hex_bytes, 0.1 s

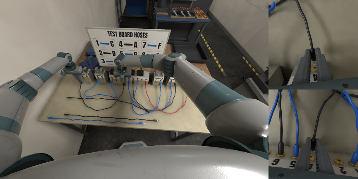R -88 702 526, 0 100 0, -100 0 7, 12. L -469 702 552, 0 100 0, -100 0 7, 12. Base. Head -5 56. Camera 763, 0 83 56, 100 0 0

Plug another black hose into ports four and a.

800800800800800800FFB800800800800800800FFB800800800800800
